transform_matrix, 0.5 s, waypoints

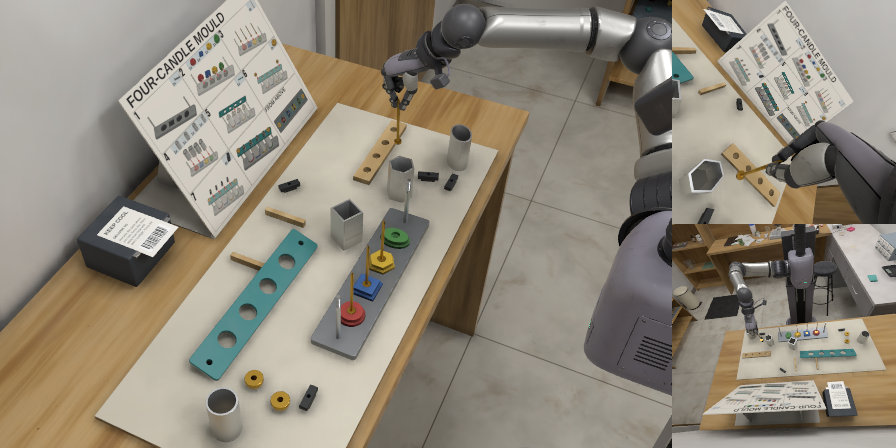R 550 -297 190, 0 0 -100, 100 -1 0, 0, tips 14 30 105, 14 44 106, 6 37 60, -8 34 53. Base. Camera 162 777 1063, 30 -63 -72, -90 -43 0
matrix: 0.010 1.000 0.004 0.550 1.000 -0.010 -0.003 -0.297 -0.003 0.004 -1.000 0.190; gripper: 0.000; thumb: 0.014 0.030 0.105; index: 0.014 0.044 0.106; middle: 0.006 0.037 0.060; ring: -0.008 0.034 0.053
base: 0.000 0.000 0.000

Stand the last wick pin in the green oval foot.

matrix: 0.008 1.000 0.000 0.503 1.000 -0.008 0.001 -0.179 0.001 0.000 -1.000 0.211; thumb: 0.014 0.034 0.104; index: 0.014 0.044 0.105
